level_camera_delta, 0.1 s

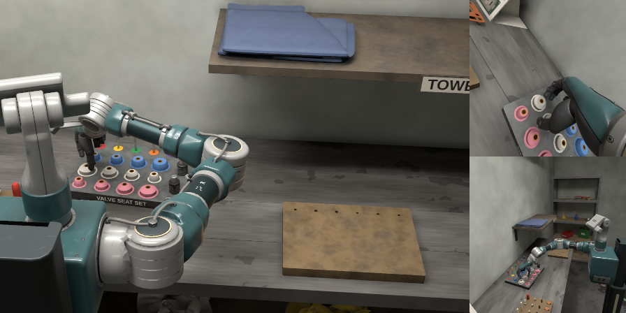R -352 976 1426, -2 100 3, -40 -4 91, 47, tips 15 15 124, 23 78 126, 7 78 125, -10 41 65, -22 39 59. Base. Camera 1058, 1 56 83, 100 -2 0

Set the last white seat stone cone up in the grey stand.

R517471461501500499499t500501500i500500500m500500500r500499500l500500500
